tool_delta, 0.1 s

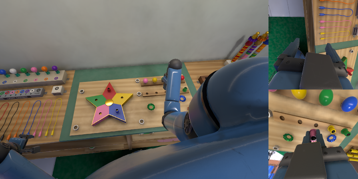R 237 734 517, 0 100 1, 87 -1 48, 22. L -537 659 100, -33 91 24, 14 -20 97, 94. Base. Camera 1617, 0 83 56, 100 0 0

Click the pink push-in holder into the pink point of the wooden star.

R495455477498504500490 L500500500 B500500500
